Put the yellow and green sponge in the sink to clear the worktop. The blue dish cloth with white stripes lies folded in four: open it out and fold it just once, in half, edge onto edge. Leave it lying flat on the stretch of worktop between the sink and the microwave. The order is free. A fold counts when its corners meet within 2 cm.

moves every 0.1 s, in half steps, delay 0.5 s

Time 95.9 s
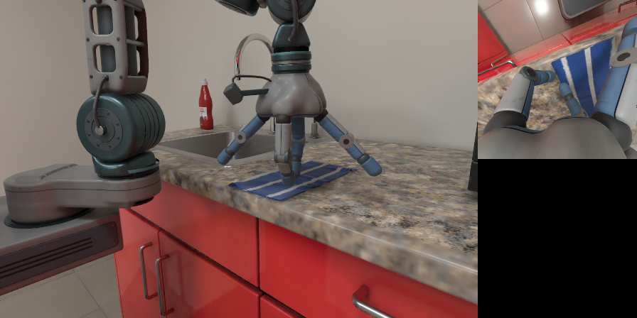C512 R521531373502600504539496592015t500483658i624500638m500517657r376500638e453444386

hold
hold
hold
hold
hold
hold
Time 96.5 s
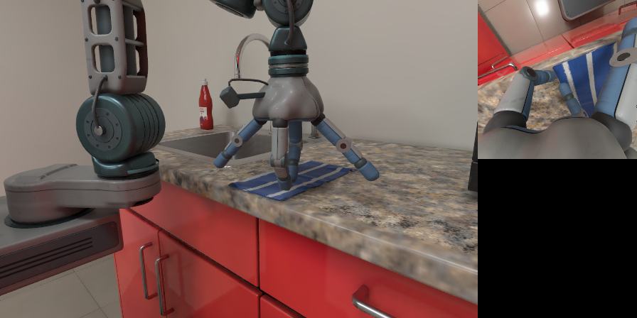C512 R520532373501600503540496592016t500483658i624500638m500518657r376500638e453444386

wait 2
R498508500
R498516502
R498522502
R500526502
R498522500
R498514500
R500508500t500499500
Rt500498500
Rt500496501
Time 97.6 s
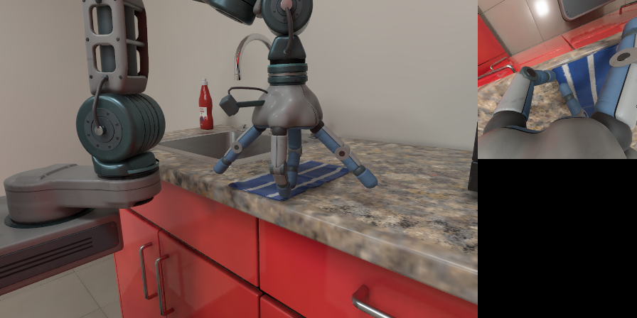C512 R520536373501600503540496592016t500483658i624500638m500518657r376500638e454445386

Rt500497501
Rt500499501m500504500
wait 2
Rt500496502m500504499
Rt500494503
Rt500492504m500505500
Rt500491504m500506501
Rt500490504m500507501
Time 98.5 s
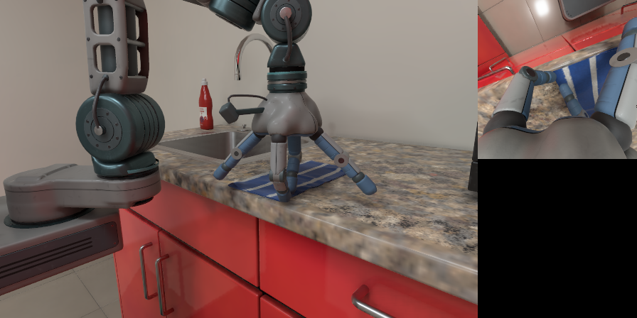C512 R520538373501600503540496592016t500484656i624500638m500519656r376500638e454445385

Rt500490504m500507501
Rt500490504m500507501
Rt500490504m500506501
hold
Rt500490504
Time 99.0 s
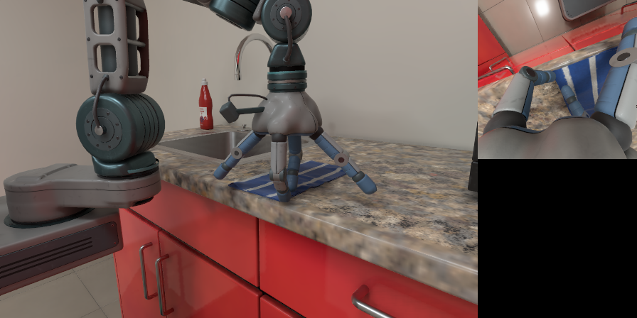C512 R520537373501600503539497592023t500483657i624500638m500525656r376500638e455445385

R500508498500502500500
R500510498494502503500
R500510498489500506500
hold
Rt500493502
R498510498t500497501
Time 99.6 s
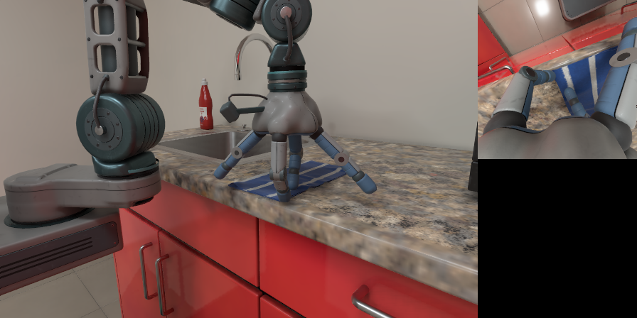C512 R520537373501600503539497592032t500482658i624500638m500534657r376500638e454445386

Rt500500499
Rt500504498
Rt500507497m500507501
Rt500505498
Rt500501500m500508502
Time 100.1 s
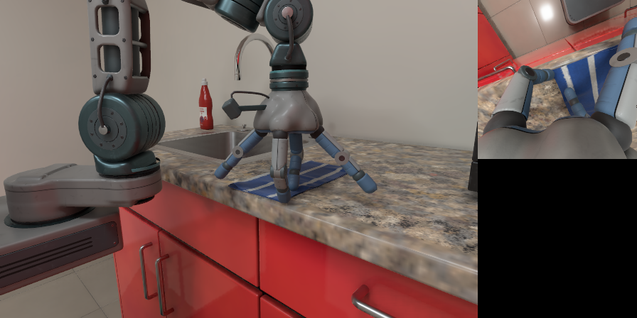C512 R520537373499600498540502592035t500479659i624500638m500533657r376500638e455445387

Rm500509502
Rt500498501m500509502
Rm500509502
R500506500m500509502
Rm500509502
Rm500509502
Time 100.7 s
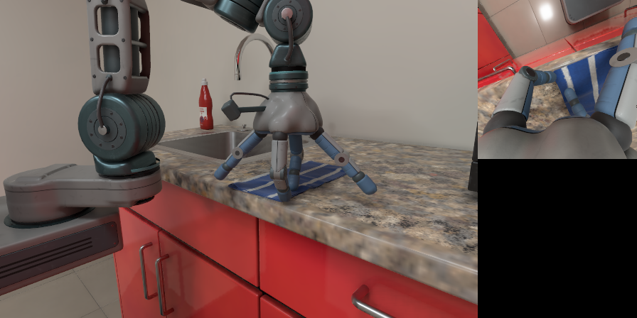C512 R520538373500600498540502592031t500484656i624500638m500534655r376500638e455445387

Rm500509502
Rm500509502
Rm500509502
Rm500509502
Rm500509502
R502508500502500500500m500509502
R504508499504500497500
R502506500504500499500m500509502
Rm500509501
Rm500509501
hold
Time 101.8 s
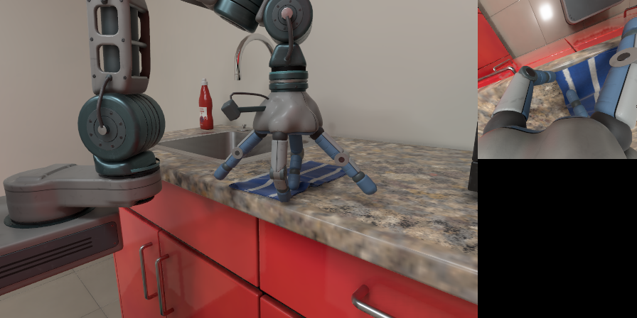C512 R520538373499600499540502592037t500483657i624500638m500540656r376500638e455445387

hold
hold
Rm500508501
Rm500509501
Rm500509501
